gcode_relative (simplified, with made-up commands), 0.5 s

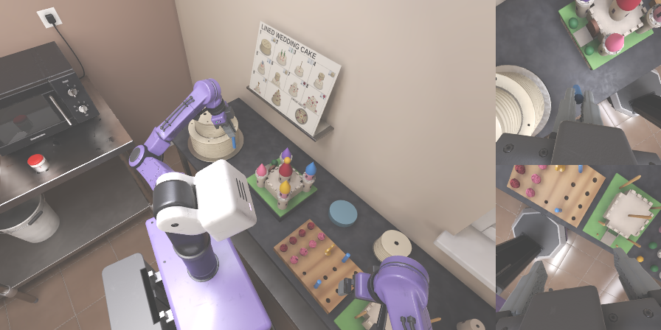R 372 -198 351, 8 11 -99, 78 -62 0, 94. L 337 502 299, 30 -18 -94, -51 -86 0, 12. Base. Camera 61 -216 1073, 26 55 -79, 89 -45 -2

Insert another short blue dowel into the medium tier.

T2 G91 G1 X-13.7 Y124.6 Z20.8 A-0.2 B0.4 C19.4 S0.4
